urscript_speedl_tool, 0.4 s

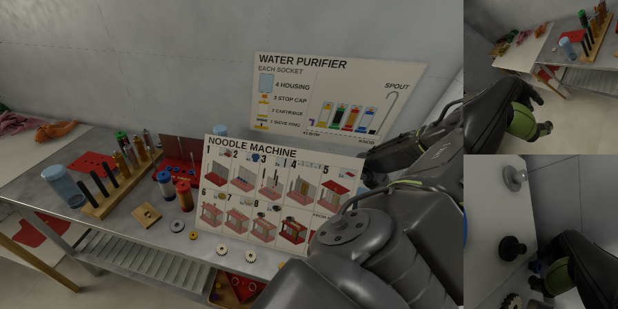R 513 568 351, 13 82 -56, 97 0 23, 20, tips 15 22 124, 15 72 126, 6 44 75, -10 40 66, -22 39 60. L -464 230 22, 0 100 1, 56 1 -83, 19, tips 15 -23 125, 15 -70 125, 6 -43 75, -10 -40 66, -22 -39 59. Base. Head -44 40. Camera 1409, 0 64 77, 100 0 0

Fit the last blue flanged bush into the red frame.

speedl(in_tool([0.000, 0.000, -0.003, 0.00, 0.00, 0.00]), a=5) # right
rq_move(222) # right
set_thumb([0.000, 0.010, 0.000]) # right
set_index([-0.001, -0.015, -0.003]) # right
set_middle([0.000, 0.000, 0.000]) # right
set_ring([0.000, 0.000, -0.003]) # right
set_little([0.000, 0.000, 0.000]) # right
speedl(in_tool([0.000, 0.000, 0.000, 0.00, 0.00, 0.00]), a=5) # left
rq_move(205) # left
set_thumb([0.000, 0.000, 0.000]) # left
set_index([0.000, 0.000, 0.000]) # left
set_middle([0.000, 0.000, 0.000]) # left
set_ring([0.000, 0.000, 0.000]) # left
set_little([0.000, 0.000, 0.000]) # left
set_base([0.000, 0.000, 0.000])
set_head([0.00, 0.00])
